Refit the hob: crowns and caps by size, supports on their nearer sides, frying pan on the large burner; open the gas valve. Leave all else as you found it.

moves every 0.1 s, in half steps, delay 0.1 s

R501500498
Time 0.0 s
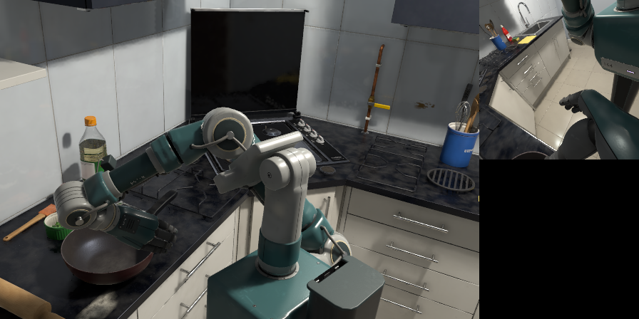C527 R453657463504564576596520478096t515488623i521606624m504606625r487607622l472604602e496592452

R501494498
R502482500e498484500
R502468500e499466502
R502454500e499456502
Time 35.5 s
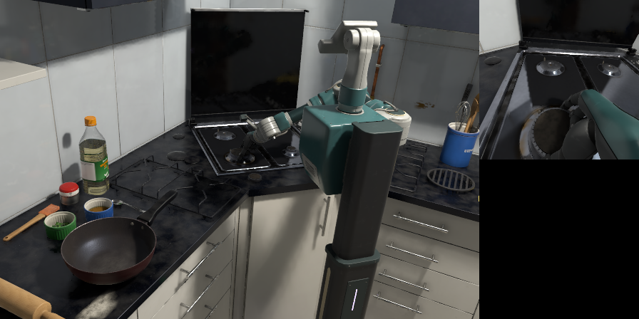C527 R509708676451587505510500599056t515498625i515594625m506545563r490542556l478542551e605632653

hold
hold
hold
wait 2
R496500499
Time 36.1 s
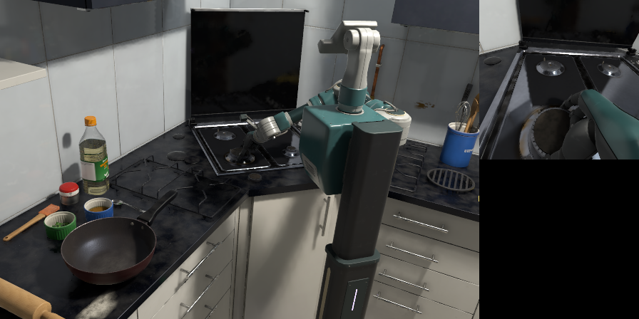C527 R509708676451587505510500599056t515498625i515594626m506545563r490542556l478542551e605632653

R494502499
R498502500
R506502501
R505504497
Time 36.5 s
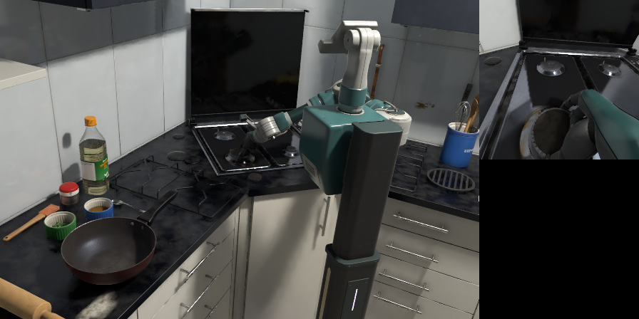C527 R509708676451587505510500600057t515497625i515593626m506545563r490542556l478542551e605632653

R502504491
R498504492
R495504497
hold
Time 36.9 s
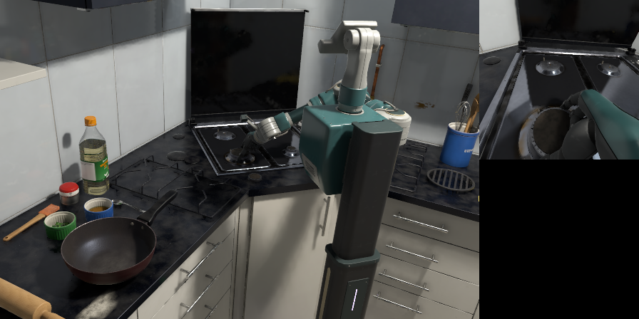C527 R509709676451587505510500599057t516498625i515593626m506545563r490542556l478542551e605632653

R497502497t499512501i500489501r500501500
Rt500504501i500496501
Rt500499500i500501500r500499500
Rt500499500i500501500r500499500
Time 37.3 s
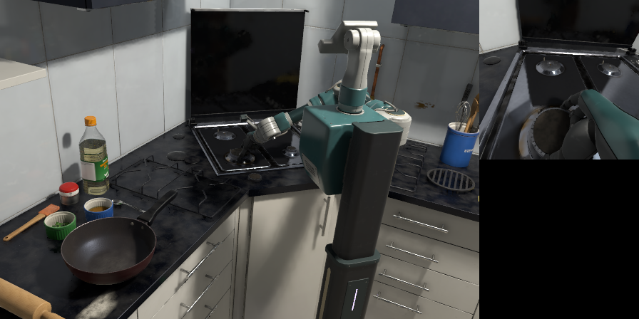C527 R509708676451587505510500599058t516497625i515594626m506545563r490542556l478542551e605632653

Rt500498500i500502500
Ri500502500
Rt499495499i500506499m500500502r500500501l500499501
Rt498491498i500509498m500499506r500498503l500499503
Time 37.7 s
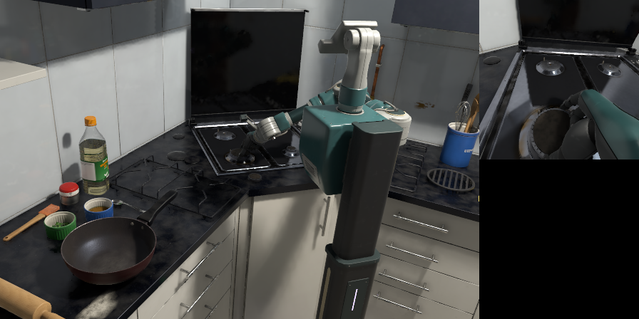C527 R509709676451587505510500599062t517494624i515598625m506545563r490542556l478541551e605632653

Rt497491497m500498507r500499506
Rt498495498m500499507r500499504l501499506
Rt499500500m500500506r500500503l501500504
Rt500501501r500500502
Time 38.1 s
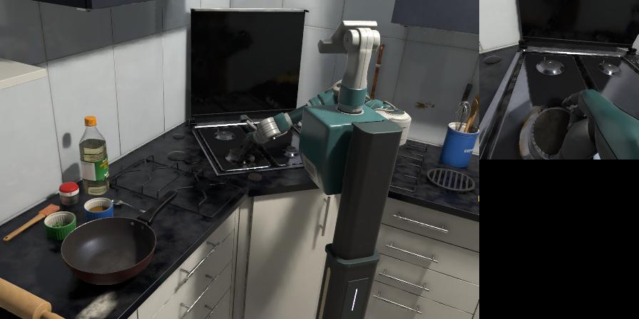C527 R509709676451587505510500599073t514486622i515605624m506543573r490540562l478540557e605632653

Rr500500502l500500502
Rr500500502
Rr500500502
Rr500500502l501500501
Rr500500502
Rl501499501
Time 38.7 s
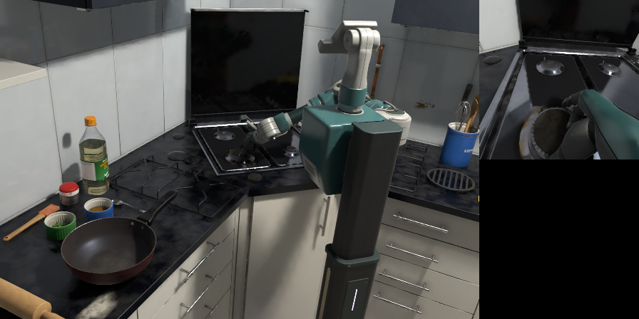C527 R509709676451587505510500599072t515488623i515605624m506544574r490540566l479539560e605632653

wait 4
R500498498
R500490498
R501480498
R507468496
R516462496
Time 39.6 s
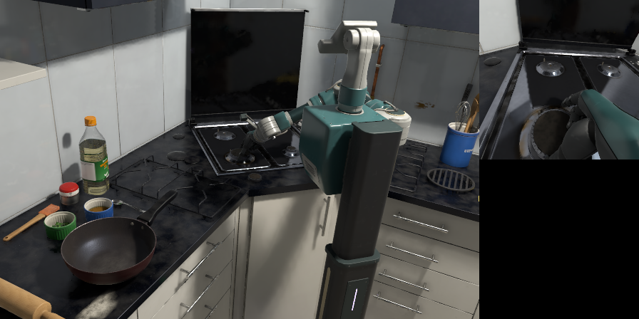C527 R509705676451587505510500599072t515488623i515605624m506544574r490540566l479539560e606630653

R511474495
R503490497
hold
hold
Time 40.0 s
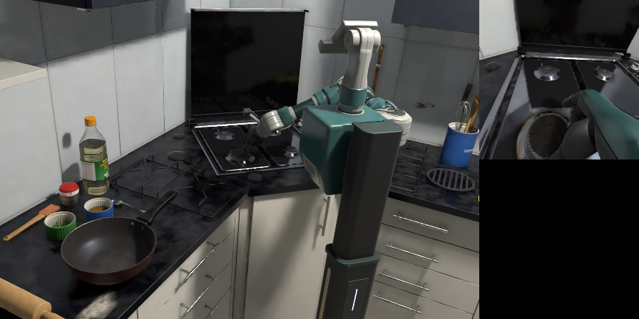C527 R511702676451587505510500599072t515488623i515605624m506544574r490540566l479539560e608628653

hold
hold
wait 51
R502484491t500504501i500490502
R504468483500502500500t500509502i500489502
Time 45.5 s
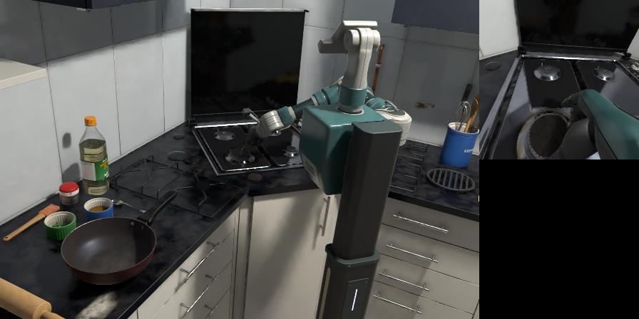C527 R511702676451587505510500599072t515488623i515605624m506544574r490540566l479539560e609627653

R511458462500506500500t500511501
R520460438500510500500t500512500i500495500
R527474417500510502500t500504500i500496500
R530490404500510500500t500504500i500496500e491490498
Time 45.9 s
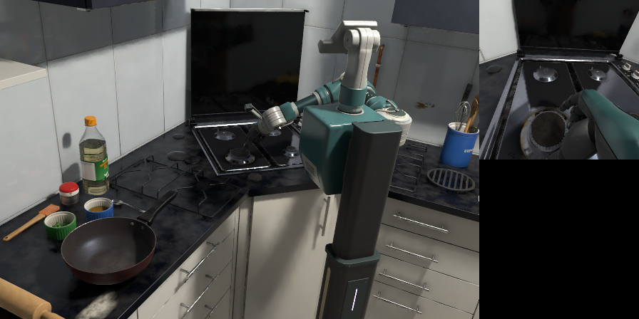C527 R514694666451587507515500599052t515501624i515593626m506544574r490540566l479539560e610622653

R531500400500510500500t500504500i500496500e483496498
R531504400500508500500t500502500i500499500
R529514407500508500500t500503500i500496500
R527526415500508500500t500499500i500501500
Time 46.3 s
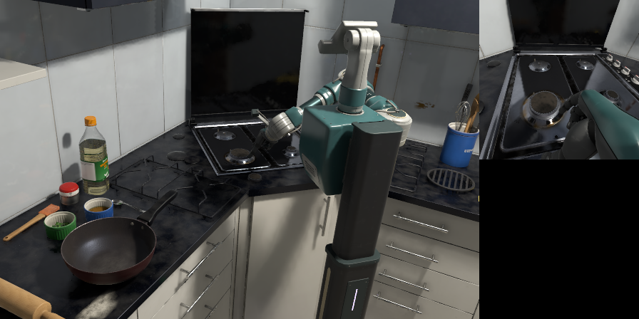C527 R521694646451586511521500598048t515504624i515589626m506544574r490540566l479539560e605623652

R521540427500508500500i500501500
R517548442500508500500t500499500
R511542460500506500500
R508532473500504498500
